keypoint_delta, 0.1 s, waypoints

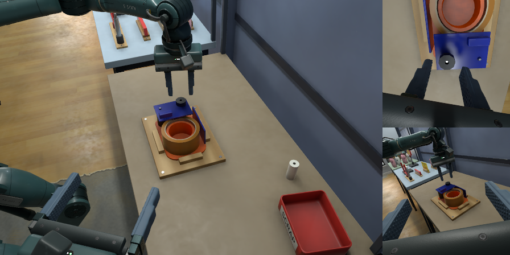R -121 360 251, 24 7 97, 97 -1 -24, 110. L -43 493 652, 0 100 0, -100 0 -4, 42. Base. Camera 617, -2 69 72, 100 3 0

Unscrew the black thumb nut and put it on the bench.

R500500500 L499507500500500502500500498 B499500500
